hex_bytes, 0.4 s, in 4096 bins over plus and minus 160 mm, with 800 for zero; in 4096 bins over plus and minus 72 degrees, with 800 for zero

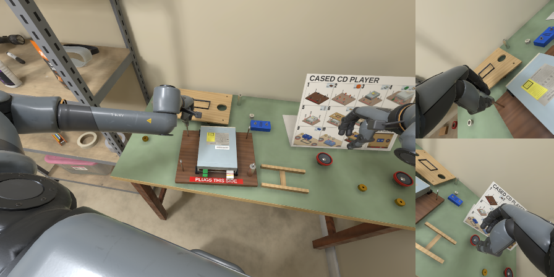R 390 410 309, 1 100 -2, 13 2 99, 30, tips 17 24 123, 26 70 124, 6 70 125, -13 40 67. L -80 533 497, -4 100 5, -22 4 -98, 9, tips 17 -34 123, 24 -55 124, 6 -62 125, -14 -43 56. Base. Camera 1493, 0 80 60, 100 0 0

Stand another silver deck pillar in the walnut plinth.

800800800800800800AFC80080080080080080080080080080080080081980993A800800800FFF800800800800800800800800800800800800800800800
